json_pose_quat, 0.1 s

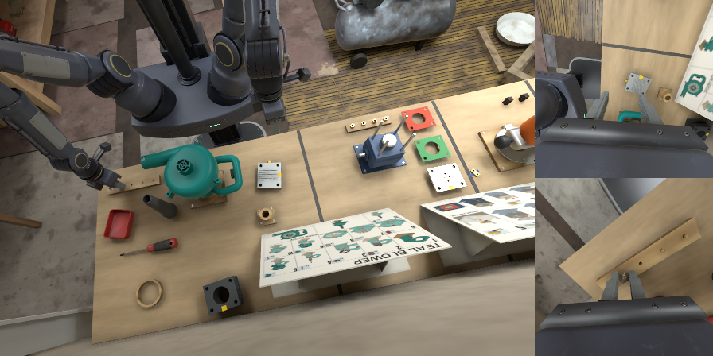R 294 -315 35, 1 0 -100, 50 86 0, 19. L 308 268 249, 0 0 -100, 100 4 0, 54. Base. Camera 714 242 888, -36 -3 -93, 19 98 -10
{"right": {"position": [0.294, -0.315, 0.035], "rotation": [0.004, 0.260, 0.966, -0.001], "gripper": 0.019}, "left": {"position": [0.308, 0.268, 0.249], "rotation": [0.002, 0.693, 0.721, 0.000], "gripper": 0.054}, "base": [0.000, 0.000, 0.000]}

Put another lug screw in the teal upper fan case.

{"right": {"position": [0.295, -0.316, 0.035], "rotation": [0.003, 0.259, 0.966, -0.001], "gripper": 0.001}, "left": {"position": [0.308, 0.268, 0.248]}}
